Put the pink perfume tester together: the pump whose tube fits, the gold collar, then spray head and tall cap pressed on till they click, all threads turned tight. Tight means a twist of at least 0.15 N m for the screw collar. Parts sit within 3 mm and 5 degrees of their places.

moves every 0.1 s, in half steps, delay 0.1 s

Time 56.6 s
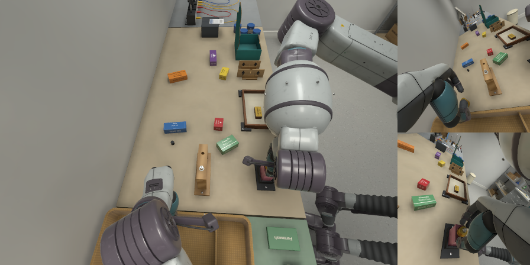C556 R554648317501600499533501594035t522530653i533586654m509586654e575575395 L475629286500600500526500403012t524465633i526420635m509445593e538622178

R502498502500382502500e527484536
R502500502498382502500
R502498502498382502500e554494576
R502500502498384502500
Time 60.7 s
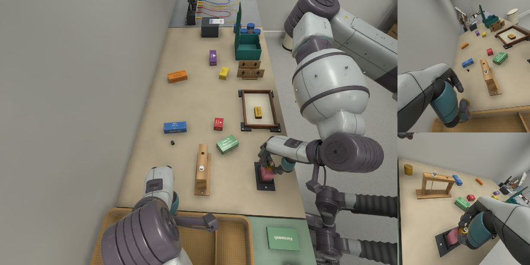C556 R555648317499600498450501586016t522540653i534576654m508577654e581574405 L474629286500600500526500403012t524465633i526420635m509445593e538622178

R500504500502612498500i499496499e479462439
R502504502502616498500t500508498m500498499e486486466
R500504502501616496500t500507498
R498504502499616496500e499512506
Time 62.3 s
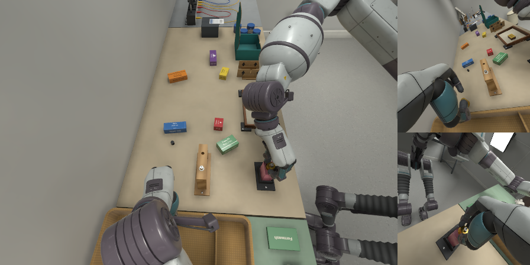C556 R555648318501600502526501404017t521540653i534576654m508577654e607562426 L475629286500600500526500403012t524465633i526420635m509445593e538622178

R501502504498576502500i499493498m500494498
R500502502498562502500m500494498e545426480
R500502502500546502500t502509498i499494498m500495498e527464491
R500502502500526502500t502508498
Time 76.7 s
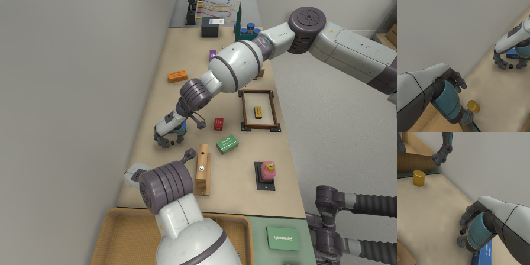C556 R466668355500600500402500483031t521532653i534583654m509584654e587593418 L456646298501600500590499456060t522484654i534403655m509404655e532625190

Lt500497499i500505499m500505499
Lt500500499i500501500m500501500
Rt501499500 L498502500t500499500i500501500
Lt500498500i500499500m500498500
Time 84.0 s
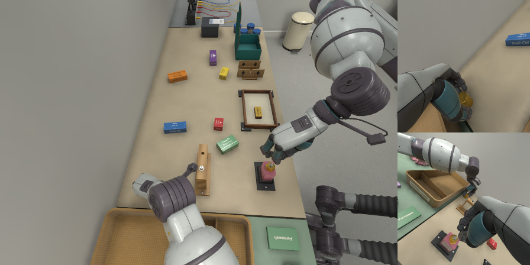C556 R555632317497600500401497485002t522545653i534564654m508570654e611573434 L456663297500600500590500456046t522476653i534409654m509409654e535632188

R504542499e492518499 Li500504500m500505500
R500528500 Lt500497500i500504500m500505500
R498518500 Lt499497500i500504500m500505500
R496514503 Lt499497500i500504500m500505500
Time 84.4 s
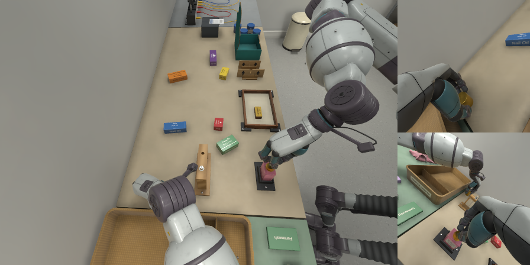C556 R555639317497600500401497485002t522545653i534564654m508570654e609577434 L456663297500600500590500456037t522472653i534414654m509415654e535632188

R496510503 Lt500496500i500504500m500505500
R498508500i499497499m500492497 Lt500496500i500504500m500505500
Lt500496500i500504500m500505500
Lt500501500i500504500m500501500
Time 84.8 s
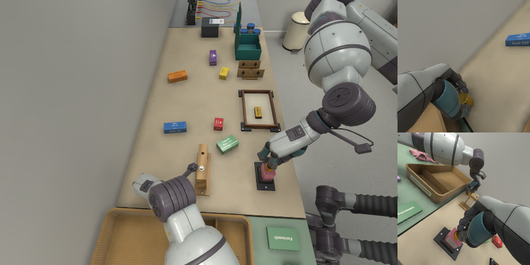C556 R555641317497600500401497485001t522545653i534563654m509570654e609579434 L456663297500600500590500456028t521469653i534419654m509421655e535632188

Li500504500m500499500
Li500505500
Lt500495499i500500499m500503499
Lt501491498i500501499m500505498
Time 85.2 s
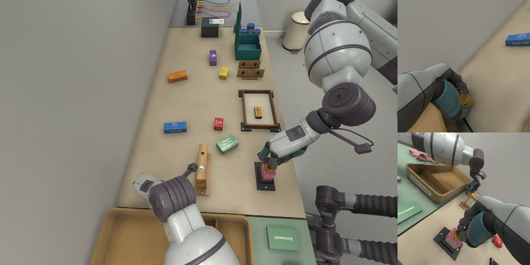C556 R555641317497600500401497485001t522545653i534563654m509570654e609579434 L456663297500600500590500456028t521471653i534423655m509420655e535632188

Lt501488498i499501499m500505498
L500498500t501491499i499503500
L500488500i499504499
L502472502
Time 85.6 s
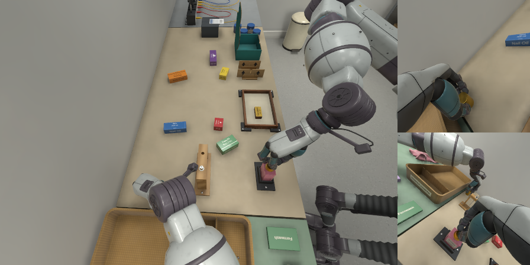C556 R555641317497600500401497485001t522545653i534563654m509570654e609579434 L456663297500600500590500456025t522467653i533421655m509422654e535632188

L515446504
L529422505e494464499
L546406510e492456501
L559402512e494456499
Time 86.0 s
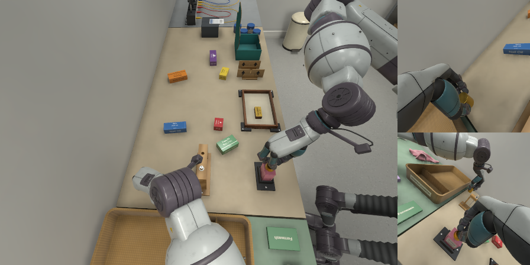C556 R555641317497600500401497485001t522545653i534563654m509570654e609579434 L461650298500600500590500456025t521468653i533422654m509422654e534628187

L561412514t501490498m500505499
L557426512t501489498i499505499
L542448509m499506498
L525470506t501489497
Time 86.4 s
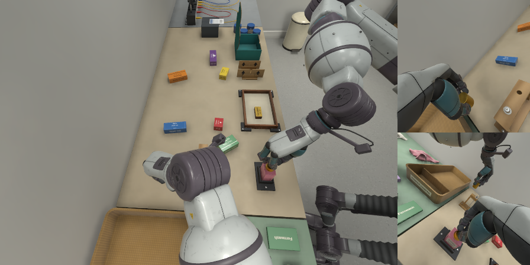C556 R555641317497600500401497485001t522545653i534563654m509570654e609579434 L474632301500600500590500456025t522467653i533422654m509422655e533620188

L509486503
Lt500493498i500504499m500504498
hold
hold
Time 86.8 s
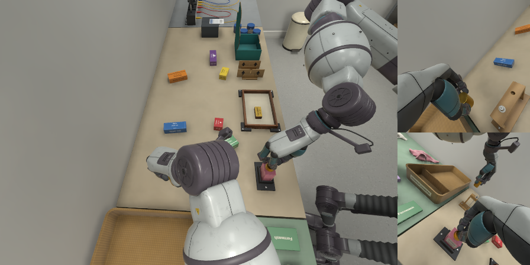C556 R555641317497600500401497485001t522545653i534563654m509570654e609579434 L476629301500600500590500456025t521468653i534422655m509422654e532618188

L500502500
hold
hold
L498502500
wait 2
L500502500
Rt500513496m499491495
R500510500t500517494i498495498m499489494
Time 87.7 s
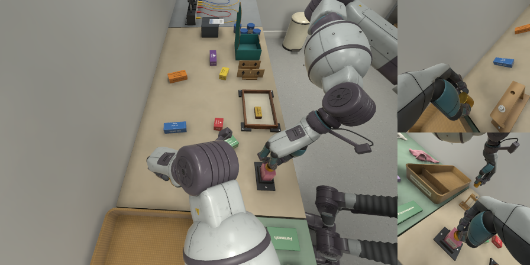C556 R555641317497600500401497485001t522545653i534563654m509570654e609579434 L476629301500600500590500456025t521468653i534422655m509422654e532619188

R500514500
R500516500
R500516502
R498516502
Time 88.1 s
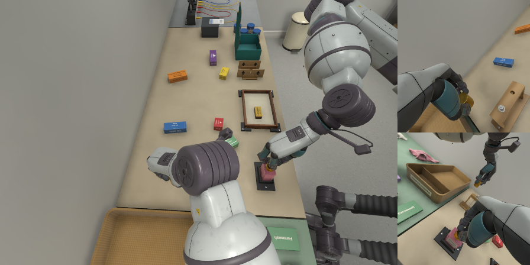C556 R555642317497600500401497485000t522545652i533563654m508569653e609579434 L476629301500600500590500456025t521468653i534422655m509422654e532619188

hold
hold
R498504500
R498494500t500514496i499496499m500491497
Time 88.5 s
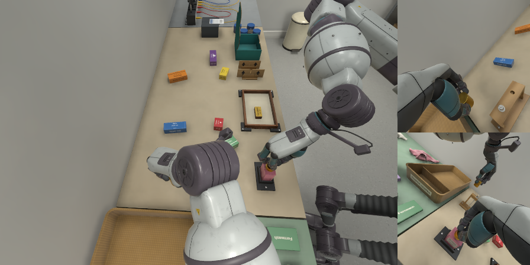C556 R555642317497600500401497485000t522545652i533563654m508569653e609580434 L476629301500600500590500456025t521468653i534422655m509422654e532619188

R500490500t499513496m500492497
R500488500t499512496i499496498
Ri499496498
R500496500t499511497i499497499
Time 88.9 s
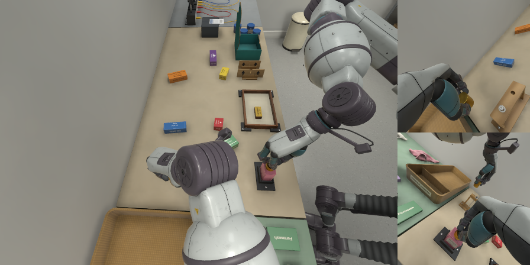C556 R555641317497600500401497485001t522545653i534564654m509570654e609579434 L476630301500600500590500456025t521468653i534422655m509422654e532619188

R500498500m500492496
hold
hold
hold
R500504500t499510497m499492496
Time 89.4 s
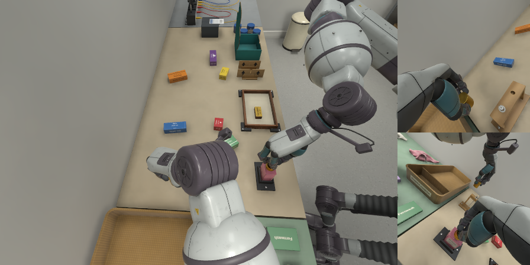C556 R555640317497600500401497485002t522545653i534564655m510570655e609579434 L476629301500600500590500456025t521468653i534422655m509422654e532619188

R500510500
hold
hold
R500500500
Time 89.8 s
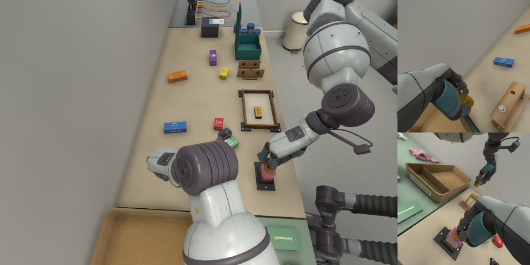C556 R555642317497600500401497485002t522545653i534564655m509570654e609580434 L476629301500600500590500456025t521468653i534422655m509422654e532619188

hold
Rt500508497i499498499m500494497
Rt500503499i500499500m500498499
Rt500499500i500501500m500501500
hold
Rt500499500i500501500m500501500
Rt500499500i500501500
Rt500497500i500504500m500503500
Rt500494500i501513501m500507500
Rt500491500i499518499m500511499
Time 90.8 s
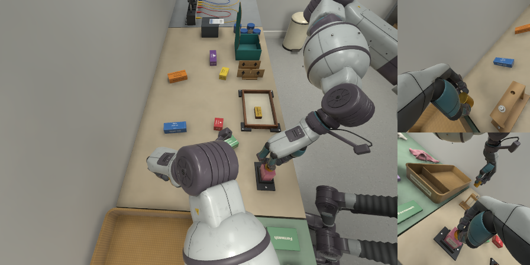C556 R555642317497600500401497485008t522542653i534567655m509574655e609580434 L476629301500600500590500456025t521468653i534422655m509422654e532619188

Rt500489500i499516499m500511499
Rt500490500i499510499m500508500
Rt500494500
Rt500498500i500501501
